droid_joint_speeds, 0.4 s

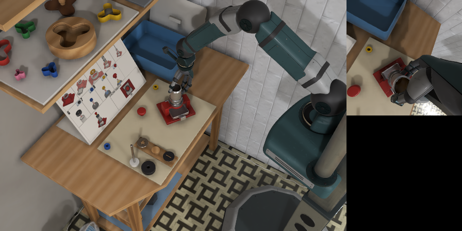R joints -10 54 89 36 103, 609 126 145, 4 60 -80, -4 -80 -60, 57, tips 14 8 125, 21 80 125, 4 81 125. Torso joints 791. Base. Camera -164 872 1426, 43 -40 -81, -69 -72 -1

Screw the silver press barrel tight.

[-0.12, -0.08, 0.17, -0.10, 2.00, 0.56, 0.003, 0.012, -0.001, 0.000, -0.003, 0.000, 0.000, -0.004, 0.000, 0.000, 0.000, 0.000, 0.000]
